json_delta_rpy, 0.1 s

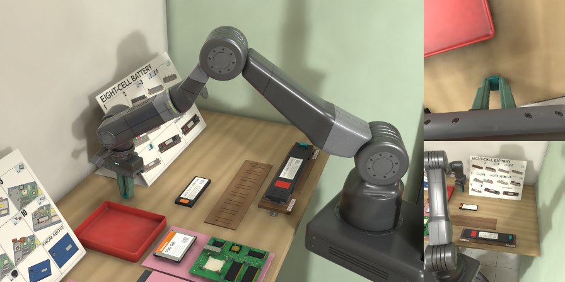R 656 282 17, 0 0 -100, 99 10 0, 15. Base. Camera -291 1043 842, 56 -67 -49, -77 -64 -1

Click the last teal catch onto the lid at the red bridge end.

{"arm": {"position": {"x": -0.1, "y": -1.0, "z": 6.7}, "grip": 0.07}}
